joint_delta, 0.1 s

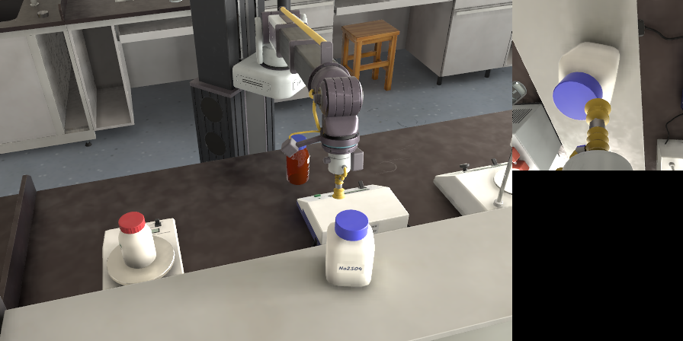R joints 51 104 262 286 0 -92 78, 704 -805 1214, 12 -16 -98, -77 61 -20, 40. Torso joints 657. Camera 1039 -1507 1837, -49 65 -59, 82 58 -4

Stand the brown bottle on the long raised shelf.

R501506459458500591500500
